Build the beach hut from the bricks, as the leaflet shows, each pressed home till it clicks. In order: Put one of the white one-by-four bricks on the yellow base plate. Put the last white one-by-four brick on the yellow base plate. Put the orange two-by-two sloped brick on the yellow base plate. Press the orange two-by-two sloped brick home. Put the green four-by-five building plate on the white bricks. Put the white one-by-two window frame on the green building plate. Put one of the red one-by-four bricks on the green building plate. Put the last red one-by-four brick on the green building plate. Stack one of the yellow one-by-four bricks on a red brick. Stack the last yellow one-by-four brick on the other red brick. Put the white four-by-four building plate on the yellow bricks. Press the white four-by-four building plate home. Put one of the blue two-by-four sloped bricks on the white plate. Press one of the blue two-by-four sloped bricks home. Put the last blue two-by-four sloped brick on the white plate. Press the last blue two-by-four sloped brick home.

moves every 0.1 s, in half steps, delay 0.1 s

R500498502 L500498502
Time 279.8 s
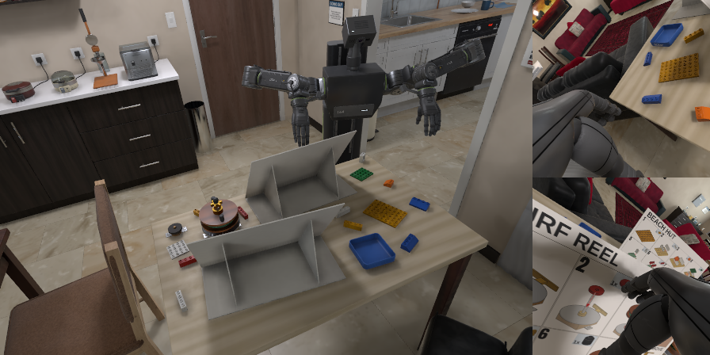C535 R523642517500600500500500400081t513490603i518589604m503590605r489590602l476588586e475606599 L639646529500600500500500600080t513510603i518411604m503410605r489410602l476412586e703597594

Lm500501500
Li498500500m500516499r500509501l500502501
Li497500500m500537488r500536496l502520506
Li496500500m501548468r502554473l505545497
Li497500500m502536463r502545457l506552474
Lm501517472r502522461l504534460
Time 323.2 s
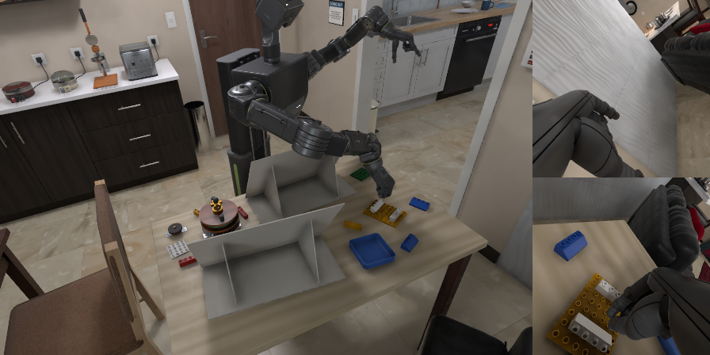C535 R588682475493599510569512429000t513532605i521548607m504539601r491535551l482534546e521603443 L628589568528594480423534554055t513506604i512414605m505464562r491466555l481466549e575596649

Rt500466499i493534497m501500467r500498503l500500502
Rt501474496i494521496m501504481r500499503
Rt501487497i496509497r500500502
Rm500501497l500500501
Rm500501498r500501501l500500501
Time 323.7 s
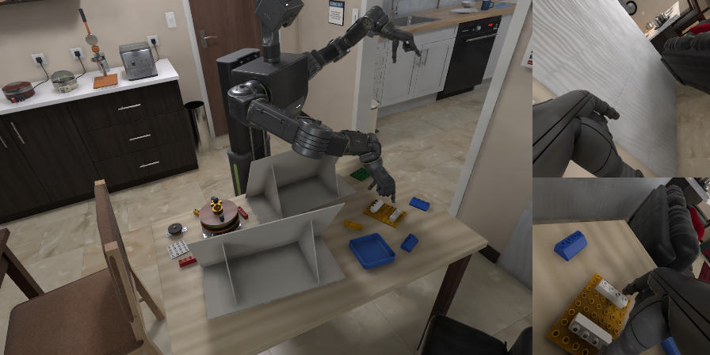C535 R588682475493599510569512429059t513490604i514588604m505536564r491533555l482534548e521603443 L628589568528594480423534554055t513506604i512414605m505464562r491466555l481466549e575596649

R496498500498492500500
R496500502492480502500e506488504
R496500502488468502500
R498502504484460502500
R498502504484458502500
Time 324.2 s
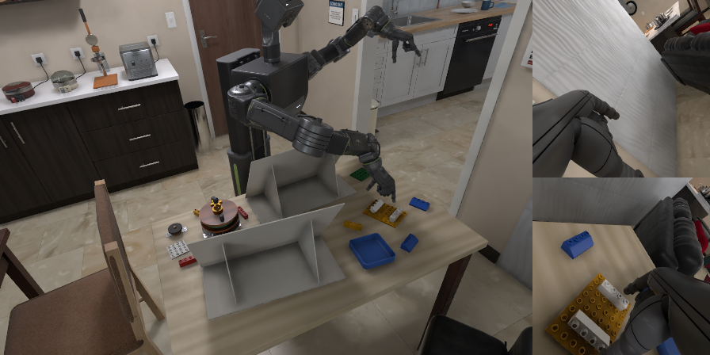C535 R587682475491600504577509437061t513490603i513589604m505536562r491534555l482534549e521602443 L628589568528594480423534554055t513506604i512414605m505464562r491466555l481466549e575596649

R496502506482458504500
R494502506484458504500
R494502504482458504500e506482504
R496502504484456502500
R494502504484456500500
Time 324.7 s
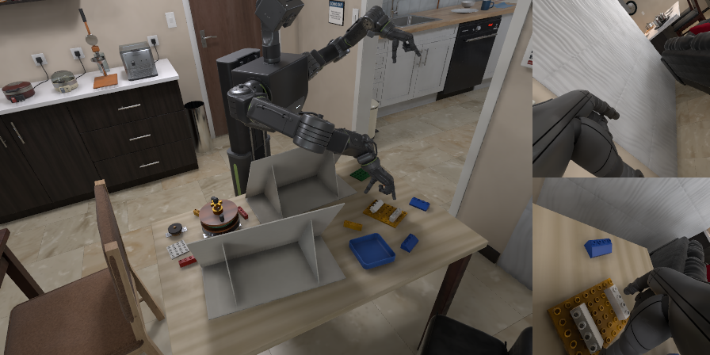C535 R587683475490599488593505464061t513490603i513589604m505536562r491534556l482534549e522599444 L628589568528594480423534554055t513506604i512414605m505464562r491466555l481466549e575596649

R494502504484458500500
R494502504484458500500
R494502504484458498500
R494502506484456498500
R492504504484458496500e488506490
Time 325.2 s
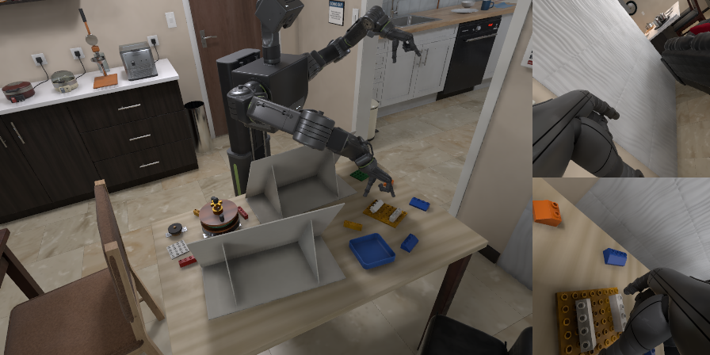C535 R587683476496596473600503495061t513490603i513589604m505536562r491534556l482534549e522597444 L628589568528594480423534554055t513506604i512414605m505464562r491466555l481466549e576597649

R492504504484458496500e486512488
R492504504484458494500e482512484
R492504504484456492500e480518484
R492504502486456492500e476520482
R492502504486458492500e480510484
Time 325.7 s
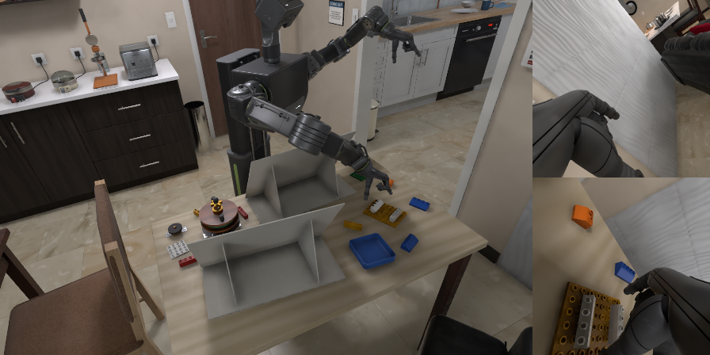C535 R586684477512592462595500530061t513490603i513589604m505536562r491534556l482534549e518600440 L628589568528594480423534554055t513506604i512414605m505464562r491466555l481466549e575596649

R492504502486458490500e478512484
R492504502486458490500e474518482
R492502502486458490500
R492504502486458490500l501499501
R492504502488458490500t500502501i500498501
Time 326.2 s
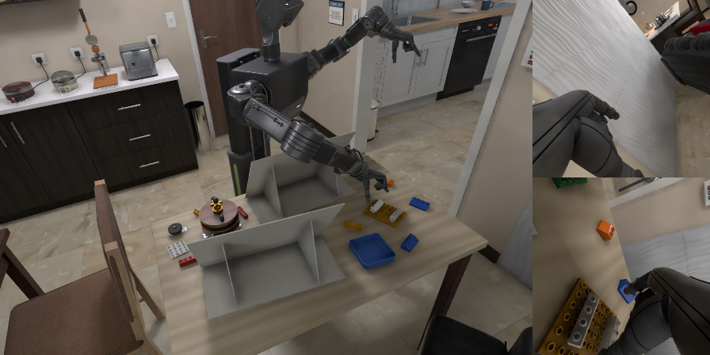C535 R586685477529586458583499556061t513490603i513589604m505536562r491534556l482534549e514602437 L628589568528594480423534554055t513506604i512414605m505464562r491466555l481466549e575596650

R494504500488462492500t500506502i500494502m500500499r500500499
R494502500492472494500t500502501i499498501m500501500r501500500
Rt500504501i500497501m500500499r500500499
Rt500512502i500490502m500500499r500500498l500500499
Rt500504501i500496501m500499500r499500500l500500499
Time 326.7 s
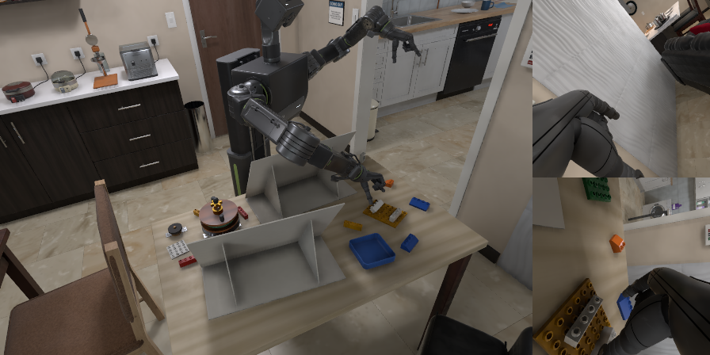C535 R585685478542582460569500572055t513494604i513584605m505537562r492534555l482533550e511602435 L628589568528594480423534554055t513506604i512414605m505464562r491466555l481466549e575596650

Rt500510502i500490502m500500499r500500499l500500499
Rt500494499i500506499m500500501r500500501l500500501
R496512498498500498500
R496534500
R496552500
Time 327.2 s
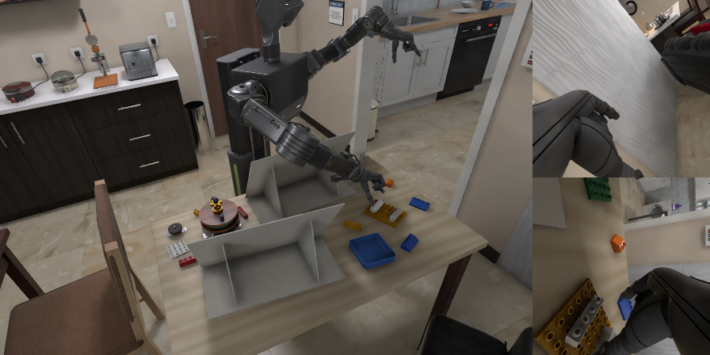C535 R585686478542582460569500572051t513496605i513582606m505537562r492534555l482533550e510603435 L628589568528594480423534554055t513506604i512414605m505464562r491466555l481466549e575596650

R498556500498500498500
R496542500
R496522500
hold
R498500500
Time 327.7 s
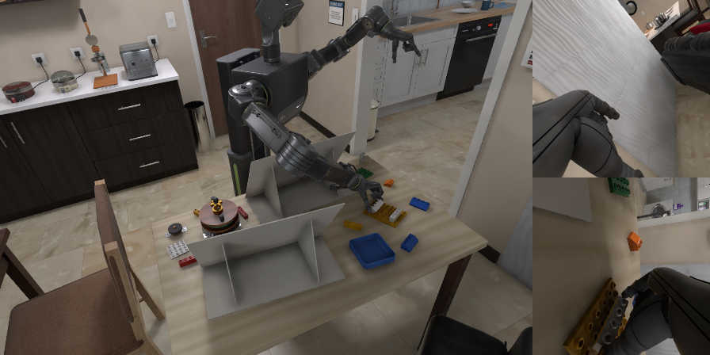C535 R585695478543581459569500572053t513494605i513583606m505537562r492534555l482533550e510612437 L628589568528594480423534554055t513506604i512414605m505464562r491466555l481466549e575596650

Rt500504500i500498500
Ri500498500
Rt500504500
Rt500503500
Rt500504500
Ri499505499
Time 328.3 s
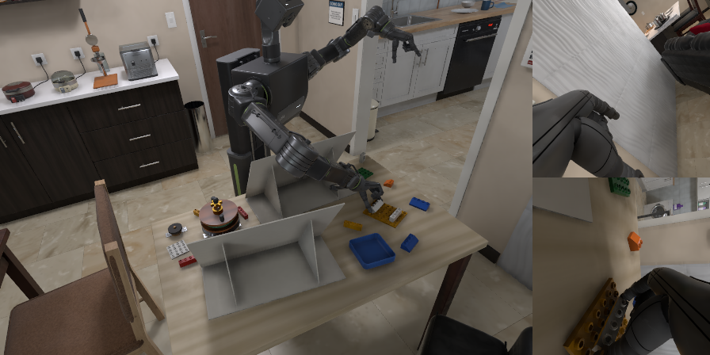C535 R585696478543581459569500572046t513499605i513578607m505537562r492534555l482533550e510612437 L628589568528594480423534554055t513506604i512414605m505464562r491466555l481466549e575596650

Rt500503500i500508498
Rt500503500
Rt500503500i500504499
Rt500503500
Rt500503500
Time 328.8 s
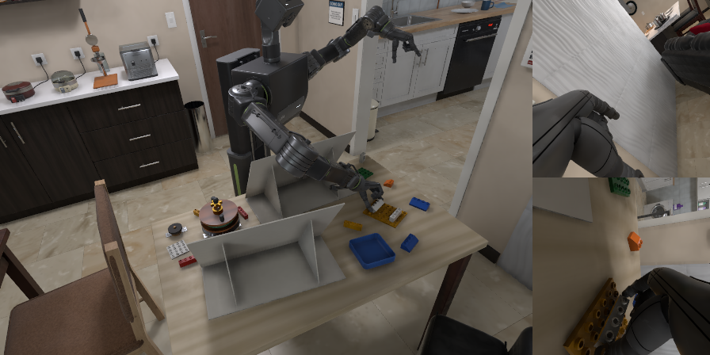C535 R585696478543581459569500572044t513504605i513584605m505537562r492534555l482533550e510612437 L628589568528594480423534554055t513506604i512414605m505464562r491466555l481466549e575596650

Rt500503500
hold
Rt500502500
Rt500502500
hold
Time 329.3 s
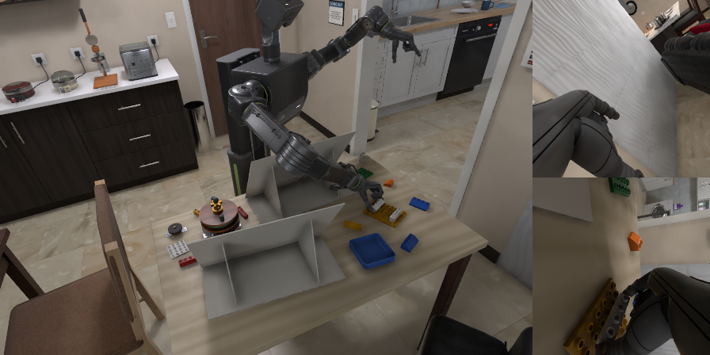C535 R585696478543581459569500572041t513507605i513585605m505537562r492534555l482533550e510612437 L628589568528594480423534554055t513506604i512414605m505464562r491466555l481466549e575596650

Rt500502500
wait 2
Rt500498500
Rt500506500i500491502m500500499l500500499
Rt500516498i500481503m500500497r500500498l500500498
Rt501523496i501474502l501500498
Rt502523496m500500497r500500497l501500498
Rt502523496m500500497l501501498
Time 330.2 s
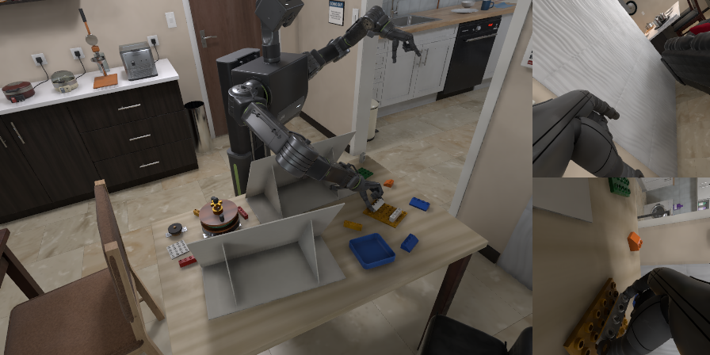C535 R585696478543581459569500572037t512509605i513581606m505537560r492534554l482533549e510612437 L628589568528594480423534554055t513506604i512414605m505464562r491466555l481466549e575596650

Rt502524496r500500498
Rm500500497r500500498l500500498
Rr500500498l500500498
hold
Rm500500498r500500498l500500498
Re494510498
Re474536494
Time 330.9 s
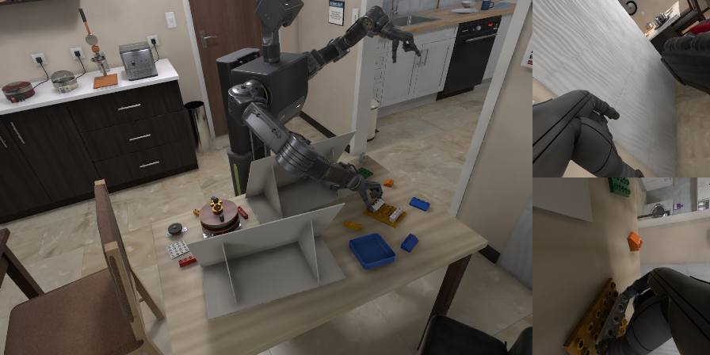C535 R585695478543581459569500572037t513509605i513580606m505537555r492534549l482534545e510612437 L628589568528594480423534554055t513506604i512414605m505464562r491466555l481466549e575596650

Rm500501498r500501499l500501499e454560492
Re442574494
Re440580503
Re440582509
R498500500r500501499l500501499e442582516
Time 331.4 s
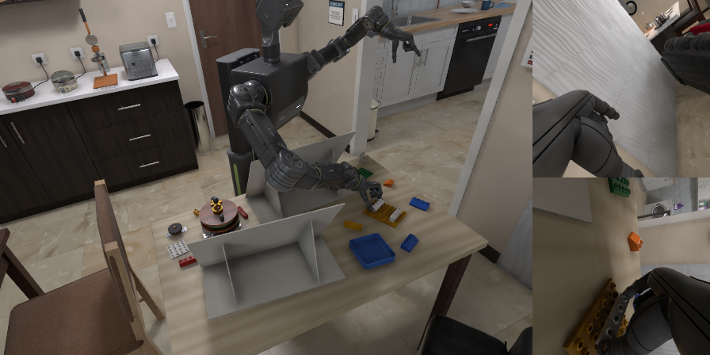C535 R585695478542581459569500572037t513509605i513580606m505538552r492535548l482534543e501623436 L628589568528594480423534554055t513506604i512414605m505464562r491466555l481466549e575596649

Re444582524
R498498500e448578530
R496482498500500500500e464550520
R496464498502500502500
R500456496510500510500
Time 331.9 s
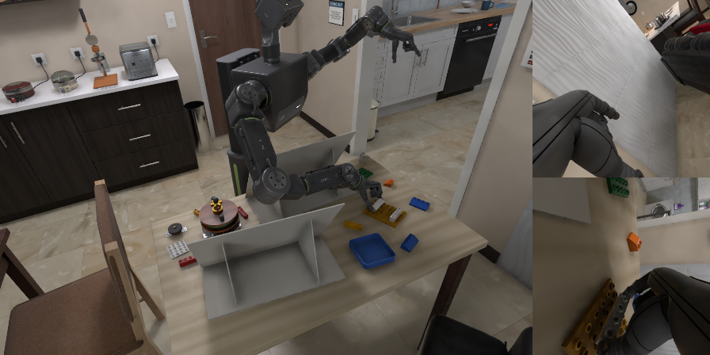C535 R585694478542581460569500572037t513509605i513580606m505538552r492535547l482535543e490639440 L628589568528594480423534554055t513506604i512414605m505464562r491466555l481466549e575596649

R504462492518500520500
R504474490524500528500
R504484490528500530500
R504490490530502532500
R506492490530502532500
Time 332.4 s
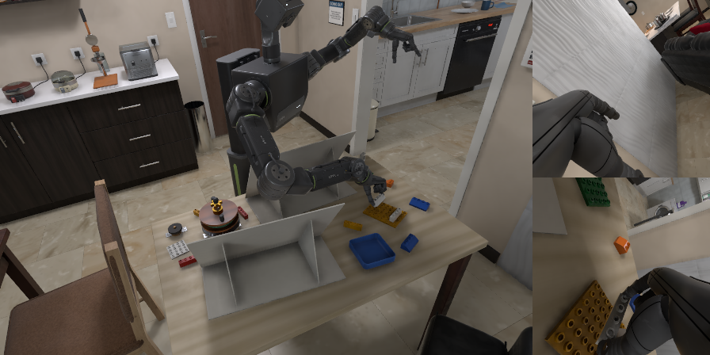C535 R585688477528592472569501573037t513509605i513580606m505538552r492535547l482535543e494632437 L628589568528594480423534554055t513506604i512414605m505464562r491466555l481466549e575596649

R506494490530502532500
R506494490530500532500
R504494490530500532500
R504494490530500534500
R504496490530500534500
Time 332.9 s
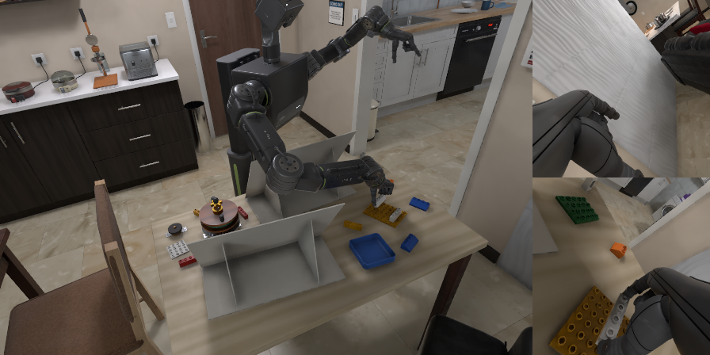C535 R586688475505600494569501572037t513509605i513580606m505538552r492535547l482535543e500626437 L628589568528594480423534554055t513506604i512414605m505464562r491466555l481466549e575596649

R504496490532500532500
R504500490530500532500
R504506492530500530500
R502518494520500522500
R500530498512502514500
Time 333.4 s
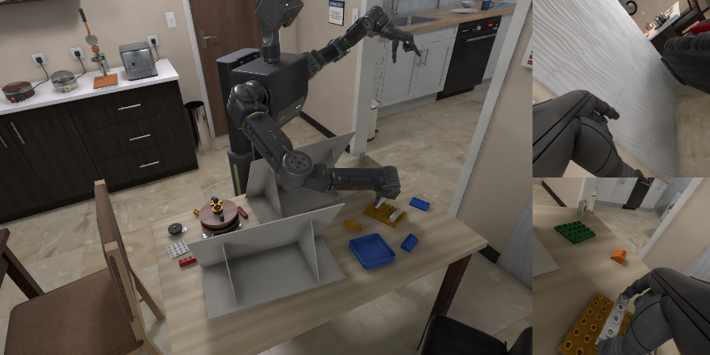C535 R587688474481597517569501573037t513509605i513580606m505538552r492535547l482535543e508628442 L628589568528594480423534554055t513506604i512414605m505464562r491466555l481466549e575596649

R498526498
hold
hold
hold
hold
R500506500500498498500
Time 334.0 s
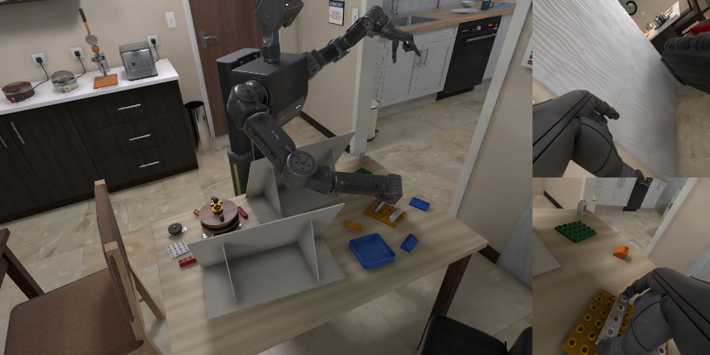C535 R587692474477595520569501572037t513509605i513580606m505538552r492535547l482535543e511631445 L628589568528594480423534554055t513506604i512414605m505464562r491466555l481466549e575596649

R500512500500498496500
R500514500t502524496i500479501r499501499
R500512498
R498508500
R498508500
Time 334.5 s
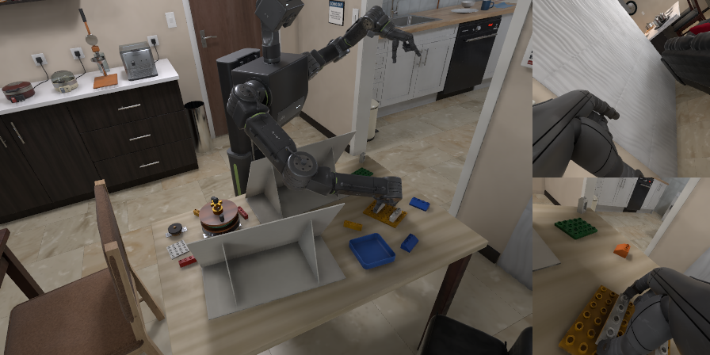C535 R588694473478596520569500573037t513509605i512580606m505538552r491536547l482535542e512632447 L628589568528594480423534554055t513506604i512414605m505464562r491466555l481466549e575596649

R496512500
R496516500e508502506
R496518500
R496518500
R498514500
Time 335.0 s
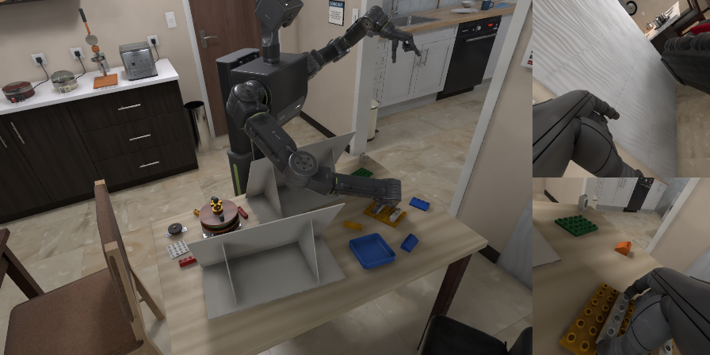C535 R588696474479596520569500573037t514509605i512580606m505538552r491536547l482535542e513632447 L627589569528594480423534554055t513506604i512414605m505464562r491466555l481466549e575596649

R496512500500500500500
R496506500
R496500500
hold
R496500500
hold
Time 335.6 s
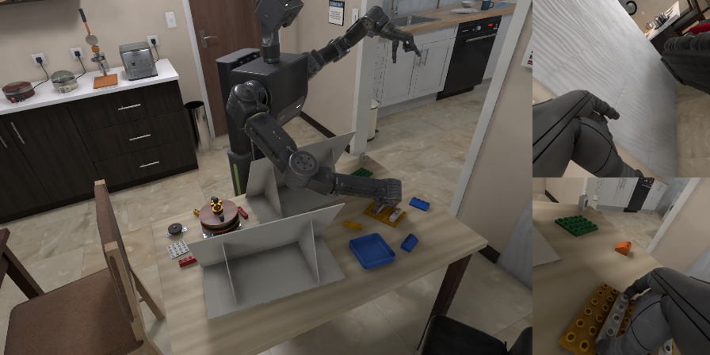C535 R588696473479596520568500573037t514509605i512580606m505538552r491536547l482535542e513632447 L628589568528594480423534554055t513506604i512414605m505464562r491466555l481466549e575596649

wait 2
Rt500518498i501484502
R498500500t500506500i500495501
Rt500499500i500501500
R498500500t500499500
Rt500498500i500501500
Rt500498500i500501500
Rt500493500i500503499m500500502r500499501l500499501
Rt500487499i500505498m500499505l501498502
Rm500498506r500499504l500499503
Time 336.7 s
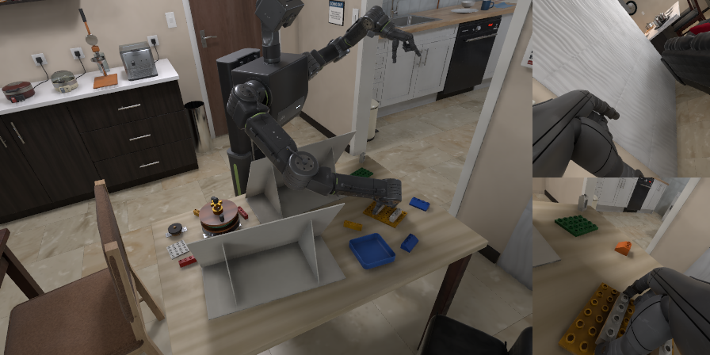C535 R587696474479596520569500573044t513505605i512584605m505538553r491536547l481535543e512632447 L628589568528594480423534554055t513506604i512414605m505464562r491466555l481466549e575596649

Rm500499506l501498504
Rt499497500m500500505r500499506l500499505
hold
Rr500499504l500500503
Rm500500501r500500502
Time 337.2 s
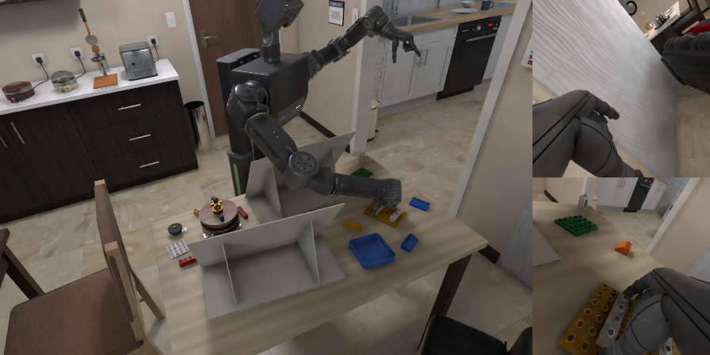C535 R587696473479596520569500573056t512493604i512585605m505536561r491534553l482533548e512632447 L628589568528594480423534554055t513506604i512414605m505464562r491466555l481466549e575596649

hold
R498496500i500503499
R498492500i500502499
R496476500i500501500
R496460500
R498450498i500501500
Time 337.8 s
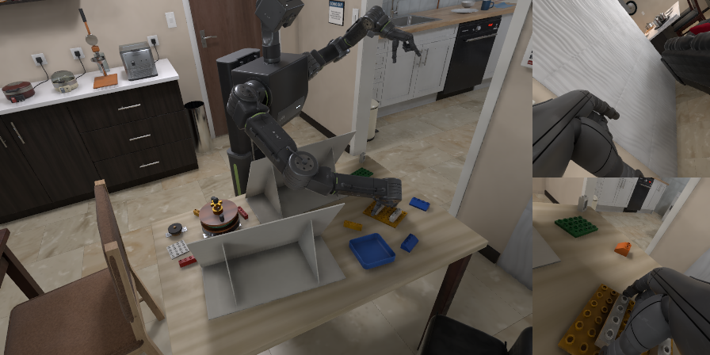C535 R587695474479596520568500573055t512493604i512585605m505536562r491534555l482533550e512631447 L628589568528594480423534554055t513506604i512414605m505464562r491466555l481466549e575596649

R498452500
R498468500
hold
hold
hold
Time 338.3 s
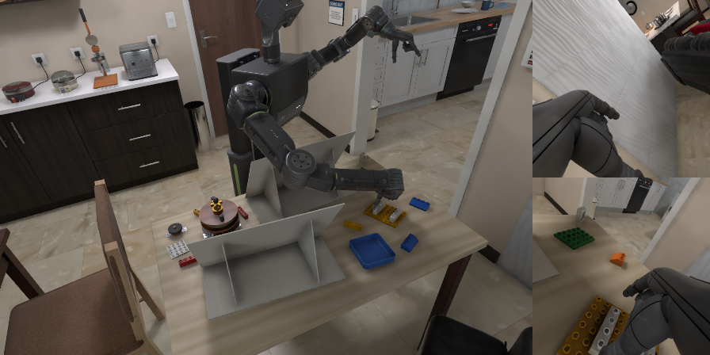C535 R587687474479596520569500573056t512493604i512585605m505536562r491534555l482533550e511628444 L628589568528594480423534554055t513506604i512414605m505464562r491466555l481466549e575596649

R486482488500506498500 L494516488502508500500t500496500i501503500l501501501
R472462476500516494500 L490536478504518502500t500490500i501508500
R452434458498528492500e415464435 L486562464506530504500t499487500i500512500
R438414449498536488500e391452427 L482576454506538504500t500488500i500512500
R428402443498542488500e377442429 L480586450508542504500t500496500i500505500
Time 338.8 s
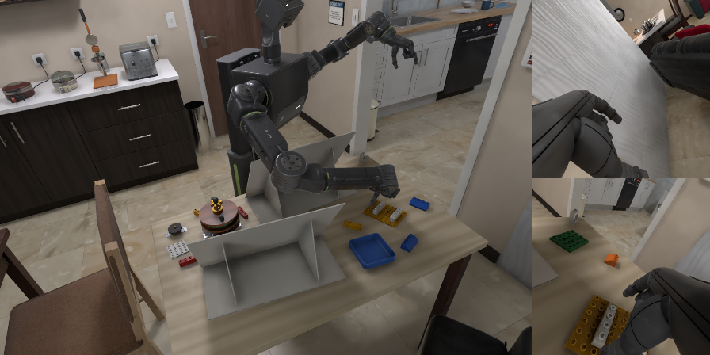C535 R583680469484596521576498565056t512493604i512585605m505536562r491534555l482533550e503626438 L626596564524595480429532563039t513496604i513424605m505464562r491466556l482467550e575597650

R425396441498544486500 L480590448508544506500t501488500i501512500m500500498r500500498l500500499
R423394439500546486500 L482592448508546506500t500499500i500501500m500499500r501500500l501500500
R425392437498546486500 L484590446506546506500t500490499i500509499m500500499r500500499l500500499
R425394437498546488500 L484592446506544506500t499502500i499498500m500500501r500500501l500500501
R425394439498544488500 L482592448508544506500
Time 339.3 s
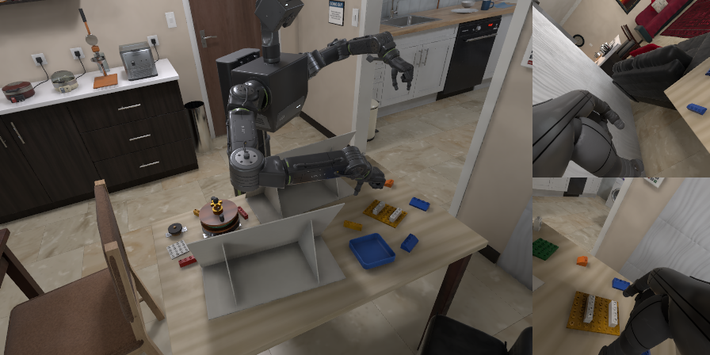C535 R568658456502598521593490537056t512493604i512585605m505536562r491534555l482533550e476613426 L622616553514597479453525585024t513486604i513435605m505463562r492466555l482467549e576597649

R425394439498544488500 L482592448508544504500
R425392439496544488500 L482590448508546504500
R425394439494546488500 L482590446508544502500t500501500
R425394439492546490500 L482592446508544502500e556476442
R425394439490546490500 L482592446508544500500e557478436
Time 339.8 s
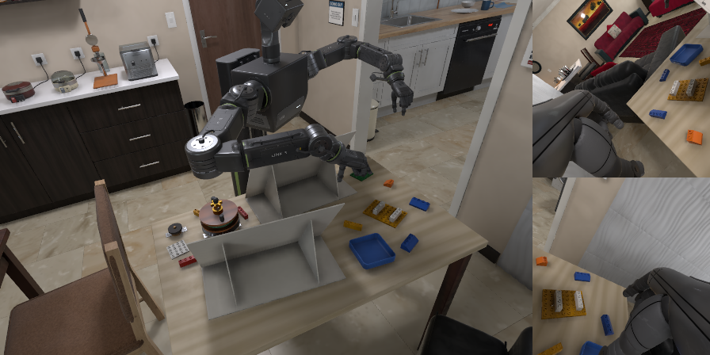C535 R552635443517598514598482505056t512493604i512585605m505536562r491534555l482533550e450602427 L618636541504598483483518597029t512489605i512432605m505463562r492466556l482467550e585593642

R427392439490546492500 L482590446510544500500e559484425
R427394441490546492500 L482590446510544498500e559494417
R427394441490546492500 L482592446510544498500
R427394441488546492500 L482590446508544498500
R427394441488546492500 L482590448508544498500
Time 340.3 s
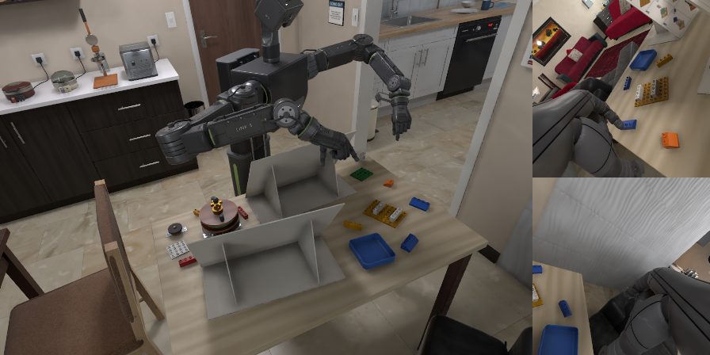C535 R537612430526597499593475473056t512493604i512585605m505536562r491534555l482533550e432594434 L615656530500599490516510598029t512490605i512432605m505463562r492466556l482467550e597590625

R430396443488544492500 L482590448508544496500
R434402445490542494500 L482590448508544496500
R446420454492534494500 L480590448508544496500e527548402
R460440466494526496500 L480586448508542498500e521546398
R476466482496516498500 L484572456508536498500
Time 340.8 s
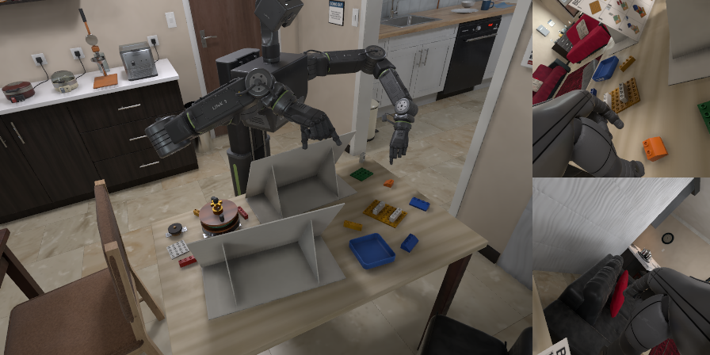C535 R524592418528594483580467449056t512493604i512585605m505536562r491534555l482533550e424591439 L611676519499600497548503588029t512490605i512432605m505463562r492466556l482467550e605599605

L488554468506526498500
R496494500 L492530484502514498500
L496512494500506498500
L498502502
hold
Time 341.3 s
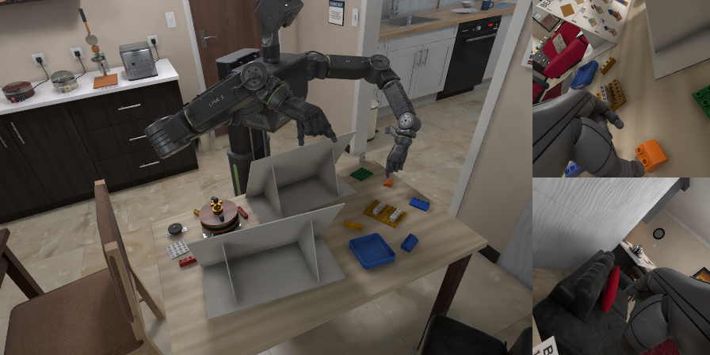C535 R521589416528594481577466446056t512493604i512585605m505536562r491534555l482533550e424591439 L609685513500600500560500580029t512490605i512432605m505463562r492466556l482467550e607606592

hold
hold
hold
R500498504
R500498506
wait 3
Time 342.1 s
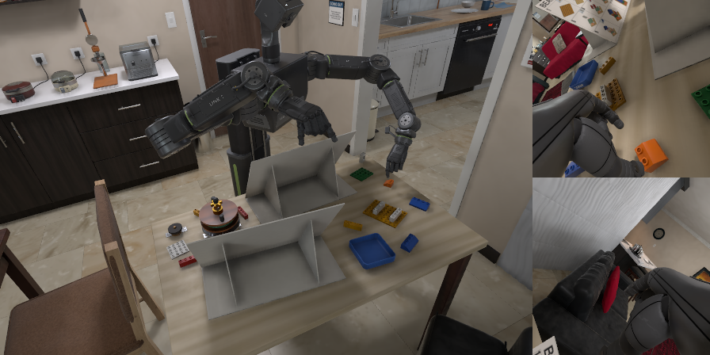C535 R522589416528594481577466446056t512493604i512585605m505536562r491534555l482533550e425591439 L609685513500600500560500580029t512490605i512432605m505463562r492466556l482467550e607606592

L500514502
L500530504
L500546504
L500552504
L500550504
L500540504
